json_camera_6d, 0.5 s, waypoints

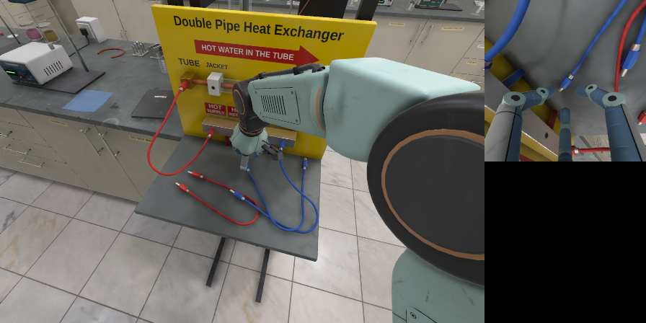R 13 -15 649, -5 45 89, -95 26 -19, 39, tips 0 -27 146, 23 14 147, -24 14 146. Base. Head 14 49. Camera 1459, 0 -66 -75
{"arm": {"position": [0.013, -0.015, 0.649], "rotation": [0.313, 0.857, -0.411, -0.948, 0.257, -0.187], "gripper": 0.039, "thumb": [0.000, -0.027, 0.146], "index": [0.023, 0.014, 0.147], "middle": [-0.024, 0.014, 0.146]}, "base": [0.000, 0.000, 0.000], "head": [0.249, 0.850]}

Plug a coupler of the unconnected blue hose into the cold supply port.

{"arm": {"position": [0.014, 0.017, 0.681], "rotation": [0.381, 0.817, -0.432, -0.922, 0.305, -0.238], "gripper": 0.038, "thumb": [0.000, -0.027, 0.146], "index": [0.023, 0.014, 0.147], "middle": [-0.024, 0.014, 0.146]}, "base": [0.000, 0.000, 0.000], "head": [0.249, 0.850]}
